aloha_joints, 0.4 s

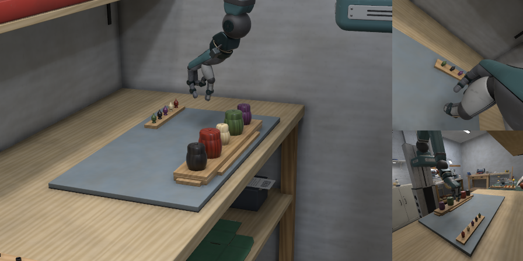R joints 18 66 106 -28 0, 564 -149 119, 0 0 -100, 95 -31 0, 16, tips 16 25 124, 15 68 125, 7 43 74. Torso joints 844. Base. Camera -90 1494 623, 36 -88 -33, -93 -37 -2
[0.317, 1.146, 1.851, -0.497, 0.000, 0.17, 0.016, 0.025, 0.124, 0.015, 0.068, 0.125, 0.007, 0.043, 0.074, 0.844, 0.000, 0.000, 0.000]

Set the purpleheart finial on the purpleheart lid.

[0.339, 1.328, 1.409, -0.243, -0.005, 0.10, 0.016, 0.028, 0.124, 0.015, 0.064, 0.125, 0.007, 0.043, 0.074, 0.844, 0.000, 0.000, 0.001]
